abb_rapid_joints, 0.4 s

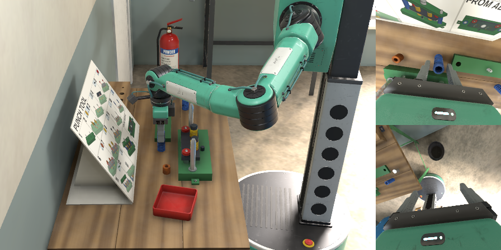R joints 113 55 -92 118 -71 98 -115, 478 -241 336, 0 0 -100, 0 -100 0, 110. L joints 58 72 -70 112 77 -83 49, 495 408 64, 0 0 -100, 17 -99 0, 43. Torso joints 652. Base. Camera 233 1751 962, 11 -84 -53, -99 -14 2
T_ROB_R: MoveAbsJ [112.6,54.5,-92.0,117.9,-70.7,98.1,-115.4], vmax, fine, tool0;
T_ROB_R: g_MoveTo 110.0;
T_ROB_L: MoveAbsJ [57.5,71.8,-70.1,111.9,76.6,-83.2,48.6], vmax, fine, tool0;
T_ROB_L: g_MoveTo 43.4;
Set_torso [651.8];
Set_base [0.0,0.0,0.0];

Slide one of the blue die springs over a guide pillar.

T_ROB_L: MoveAbsJ [57.3,71.8,-70.1,111.8,76.5,-83.0,48.6], vmax, fine, tool0;
T_ROB_L: g_MoveTo 3.4;
Set_base [0.0,0.1,0.0];
